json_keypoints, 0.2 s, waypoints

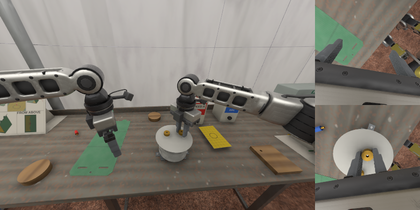R 477 -77 140, 0 0 -100, -76 -65 0, 25. L 381 169 183, 4 -8 -100, -87 -50 0, 110. Base. Camera 131 6 457, 87 5 -48, 6 -100 0
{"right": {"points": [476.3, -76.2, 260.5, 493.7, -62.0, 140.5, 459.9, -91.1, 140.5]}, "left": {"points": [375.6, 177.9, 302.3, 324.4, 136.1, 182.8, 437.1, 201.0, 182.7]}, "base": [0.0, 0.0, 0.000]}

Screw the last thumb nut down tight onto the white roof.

{"right": {"points": [477.2, -76.2, 260.5, 500.4, -57.1, 140.5, 455.2, -95.9, 140.4]}, "left": {"points": [375.3, 178.1, 302.4, 324.2, 136.3, 183.0, 436.9, 201.2, 182.8]}}
